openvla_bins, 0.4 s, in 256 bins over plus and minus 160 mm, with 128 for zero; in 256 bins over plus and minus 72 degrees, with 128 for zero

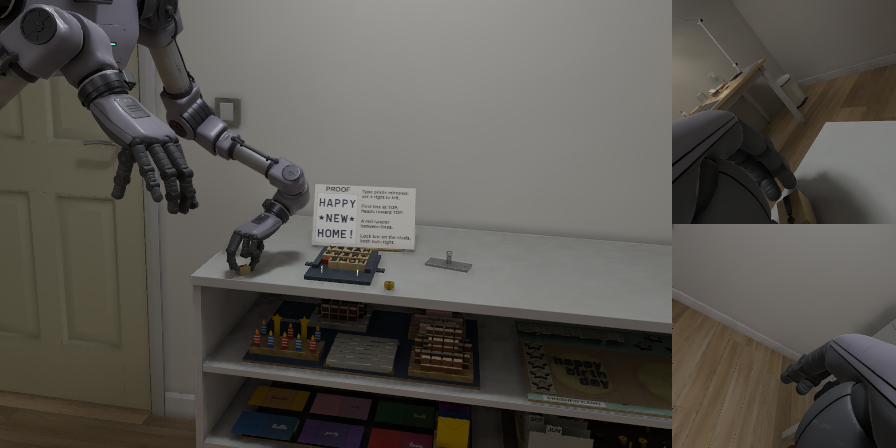R -249 -37 922, -3 97 26, 90 14 -40, 96, tips 15 -12 123, 26 105 124, 5 106 125, -16 106 122, -40 102 103. L -226 100 1654, -20 97 10, 70 7 72, 34, tips 15 -22 124, 23 -72 125, 5 -71 125, -11 -40 66, -27 -38 60. Base. Camera 558, 4 -96 -26

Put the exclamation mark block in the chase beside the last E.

128 128 128 128 128 128 255 128 128 128 128 128 128 128 128 128 128 128 128 128 128 128 128 130 129 128 128 128 75 128 128 128 128 129 128 128 127 129 128 128 128 128 128 128 128 128 128
